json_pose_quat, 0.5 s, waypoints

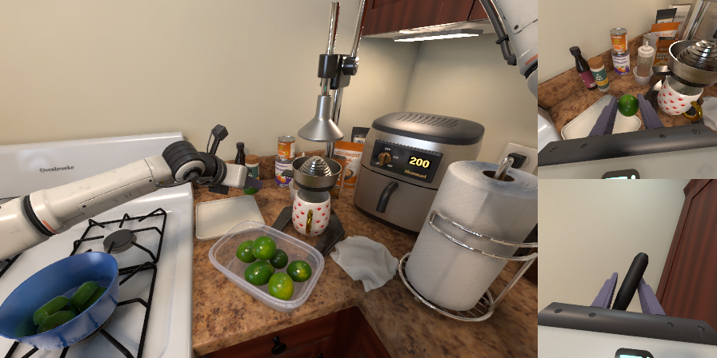R 778 -197 1609, 91 27 31, 22 -96 18, 44. L 713 50 1063, 71 -40 -58, -43 -90 9, 45. Base. Head 0 29. Camera 161 0 1378, 88 0 -48, 0 -100 0
{"right": {"position": [0.778, -0.197, 1.609], "rotation": [0.039, -0.572, -0.140, -0.807], "gripper": 0.044}, "left": {"position": [0.713, 0.050, 1.063], "rotation": [0.138, 0.871, -0.178, 0.436], "gripper": 0.045}, "base": [0.000, 0.000, 0.000], "head": [-0.005, 0.498]}

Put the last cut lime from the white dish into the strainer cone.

{"right": {"rotation": [0.038, -0.571, -0.140, -0.808]}, "left": {"position": [0.664, -0.035, 1.170], "rotation": [0.273, 0.736, -0.407, 0.468], "gripper": 0.043}}
